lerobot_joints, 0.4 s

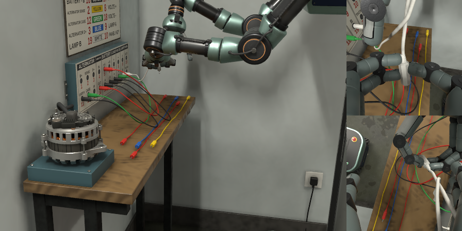R joints 35 -11 83 18 -113 -8, 575 -65 250, 2 43 -90, 93 33 18, 126, tips 0 -75 145, 12 73 146, -12 75 147. L joints 30 -9 65 50 -80 9, 614 -35 209, 17 -85 -50, -98 -17 -5, 5, tips 0 12 128, 12 -10 131, -12 -10 130. Torso joints 819. Base. Camera 227 1483 501, 20 -93 -30, -98 -22 1
{"right_j1.pos": 34.5, "right_j2.pos": -10.5, "right_j3.pos": 82.6, "right_j4.pos": 18.2, "right_j5.pos": -112.6, "right_j6.pos": -8.1, "right_grip.pos": 100, "right_thumb_x.pos": 0.0, "right_thumb_y.pos": -74.9, "right_thumb_z.pos": 145.5, "right_index_x.pos": 11.5, "right_index_y.pos": 73.5, "right_index_z.pos": 146.5, "right_middle_x.pos": -11.5, "right_middle_y.pos": 74.9, "right_middle_z.pos": 146.7, "left_j1.pos": 29.9, "left_j2.pos": -9.0, "left_j3.pos": 65.3, "left_j4.pos": 50.1, "left_j5.pos": -79.6, "left_j6.pos": 8.9, "left_grip.pos": 4, "left_thumb_x.pos": 0.0, "left_thumb_y.pos": 12.2, "left_thumb_z.pos": 128.4, "left_index_x.pos": 11.5, "left_index_y.pos": -10.4, "left_index_z.pos": 130.8, "left_middle_x.pos": -11.5, "left_middle_y.pos": -9.7, "left_middle_z.pos": 130.1, "t1.pos": 818.6, "forward.pos": 0.0, "left.pos": 0.0, "turn_left.pos": 0.0}

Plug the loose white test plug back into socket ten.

{"right_j1.pos": 32.8, "right_j2.pos": -10.1, "right_j3.pos": 86.3, "right_j4.pos": 18.4, "right_j5.pos": -112.5, "right_j6.pos": -5.1, "right_grip.pos": 100, "right_thumb_x.pos": 0.0, "right_thumb_y.pos": -75.0, "right_thumb_z.pos": 145.4, "right_index_x.pos": 11.5, "right_index_y.pos": 73.7, "right_index_z.pos": 146.3, "right_middle_x.pos": -11.5, "right_middle_y.pos": 72.9, "right_middle_z.pos": 146.7, "left_j1.pos": 30.8, "left_j2.pos": -9.0, "left_j3.pos": 63.0, "left_j4.pos": 50.8, "left_j5.pos": -79.1, "left_j6.pos": 5.3, "left_grip.pos": 0, "left_thumb_x.pos": 0.0, "left_thumb_y.pos": -3.9, "left_thumb_z.pos": 118.3, "left_index_x.pos": 11.5, "left_index_y.pos": 4.7, "left_index_z.pos": 121.7, "left_middle_x.pos": -11.5, "left_middle_y.pos": 3.4, "left_middle_z.pos": 122.1, "t1.pos": 818.6, "forward.pos": 0.0, "left.pos": 0.0, "turn_left.pos": 0.0}
